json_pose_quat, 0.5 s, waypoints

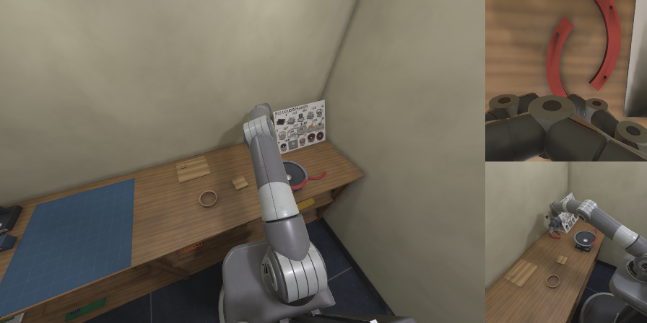R 806 -152 86, 11 -9 -99, 11 -99 10, 22, tips 0 -37 169, 30 -52 59, 0 8 177, -30 -53 56. Base. Camera 17 140 864, 64 -13 -75, -20 -98 0
{"arm": {"position": [0.806, -0.152, 0.086], "rotation": [0.047, 0.996, 0.057, 0.054], "gripper": 0.022, "thumb": [0.000, -0.037, 0.169], "index": [0.030, -0.052, 0.059], "middle": [0.000, 0.008, 0.177], "ring": [-0.030, -0.053, 0.056]}, "base": [0.000, 0.000, 0.000]}

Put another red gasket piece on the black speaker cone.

{"arm": {"position": [0.829, -0.147, 0.037], "rotation": [0.051, 0.991, 0.099, 0.076], "index": [0.030, -0.049, 0.055], "ring": [-0.030, -0.050, 0.052]}}
